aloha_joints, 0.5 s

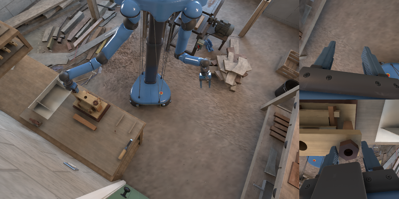R joints 56 47 53 -1 -99 -36, 423 -722 1067, 0 -2 -100, -34 -94 2, 54. L joints 34 -5 134 4 -97 133, 419 420 1118, 49 24 -84, -16 -92 -35, 60. Torso joints 831. Base. Camera 1107 -162 2443, -39 6 -92, 3 100 5
[0.587, -0.082, 2.347, 0.078, -1.690, 2.329, 0.64, 0.971, 0.815, 0.927, -0.010, -1.726, -0.631, 0.58, 0.831, 0.000, 0.000, 0.000]

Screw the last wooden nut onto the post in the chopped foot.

[0.587, -0.082, 2.346, 0.078, -1.690, 2.329, 0.64, 0.971, 0.818, 0.919, -0.010, -1.722, -1.693, 0.58, 0.831, 0.000, 0.000, 0.000]
